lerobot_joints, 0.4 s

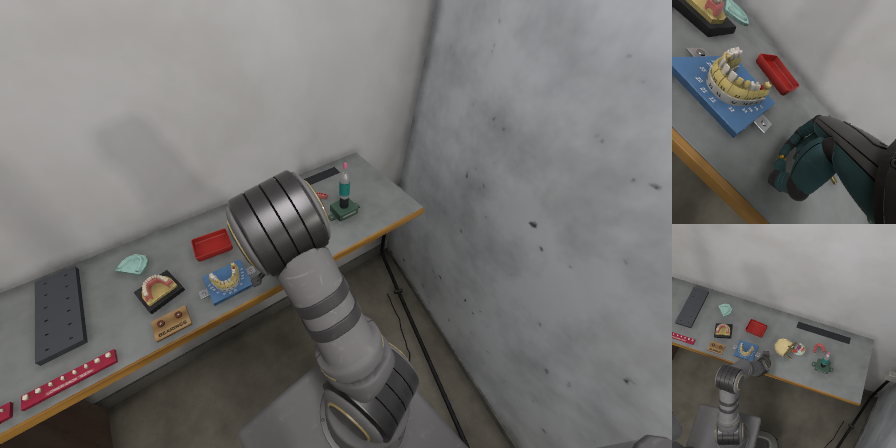R joints -14 26 -24 130 135 17 -134, 467 -44 10, 0 0 -100, 100 -5 0, 1, tips 15 28 90, 16 47 92, 5 37 56. Torso joints 536. Base. Head -39 48. Camera 1 109 688, 52 -43 -74, -63 -78 0
{"j1.pos": -13.7, "j2.pos": 26.2, "j3.pos": -24.2, "j4.pos": 129.9, "j5.pos": 135.4, "j6.pos": 16.6, "j7.pos": -134.5, "grip.pos": 1, "thumb_x.pos": 14.5, "thumb_y.pos": 28.4, "thumb_z.pos": 89.9, "index_x.pos": 15.5, "index_y.pos": 46.5, "index_z.pos": 91.6, "middle_x.pos": 5.4, "middle_y.pos": 36.6, "middle_z.pos": 55.7, "t1.pos": 536.3, "forward.pos": 0.0, "left.pos": 0.0, "turn_left.pos": 0.0, "pan.pos": -39.1, "tilt.pos": 47.6}

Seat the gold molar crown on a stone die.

{"j1.pos": 0.3, "j2.pos": 22.3, "j3.pos": -11.8, "j4.pos": 122.4, "j5.pos": 83.7, "j6.pos": 24.0, "j7.pos": -109.3, "grip.pos": 0, "thumb_x.pos": 14.7, "thumb_y.pos": 31.2, "thumb_z.pos": 88.8, "index_x.pos": 16.4, "index_y.pos": 43.9, "index_z.pos": 89.8, "middle_x.pos": 5.3, "middle_y.pos": 36.6, "middle_z.pos": 56.0, "t1.pos": 536.3, "forward.pos": 0.1, "left.pos": -0.1, "turn_left.pos": 0.0, "pan.pos": -39.0, "tilt.pos": 47.6}
